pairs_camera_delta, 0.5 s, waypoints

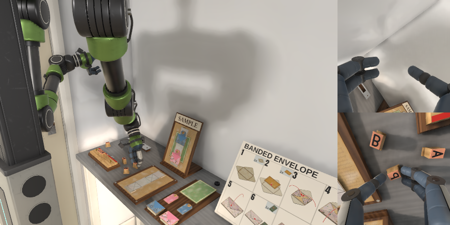R -162 252 1307, 0 94 35, -53 -30 79, 27, tips 0 -22 145, 12 21 147, -12 22 147. L -341 -247 1360, 53 5 84, 70 -60 -40, 48, tips 0 33 129, 12 -32 131, -12 -32 131. Base. Camera 727, 0 -93 -36

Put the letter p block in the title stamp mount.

R: position x=+0 y=+0 z=+0 rotation rx=+0.1 ry=+0.1 rz=+0.1 grip=-13 thumb thumb_x=+0 thumb_y=+7 thumb_z=-1 index index_x=+0 index_y=-7 index_z=-1 middle middle_x=+0 middle_y=-7 middle_z=-1 | L: position x=+0 y=+0 z=+0 grip=+1 thumb thumb_x=+0 thumb_y=+0 thumb_z=+0 index index_x=+0 index_y=+1 index_z=+0 middle middle_x=+0 middle_y=+1 middle_z=+0 | base forward=+0 left=+0 turn_left=+0.0
